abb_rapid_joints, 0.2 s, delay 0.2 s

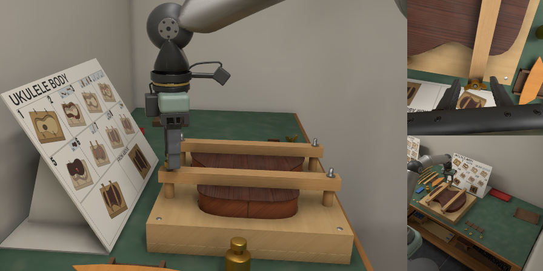R joints -7 40 -3 74 2 66 -11, 653 61 135, 0 0 -100, -26 97 0, 52. Torso joints 505. Base. Camera 543 750 398, 7 -95 -31, -100 -8 1
MoveAbsJ [-7.2,40.0,-2.5,74.3,1.7,66.0,-10.5], vmax, fine, tool0;
g_MoveTo 51.7;
Set_torso [504.9];
Set_base [0.0,0.0,0.0];

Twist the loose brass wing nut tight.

MoveAbsJ [-9.0,37.2,-2.4,78.7,1.6,64.5,-8.6], vmax, fine, tool0;
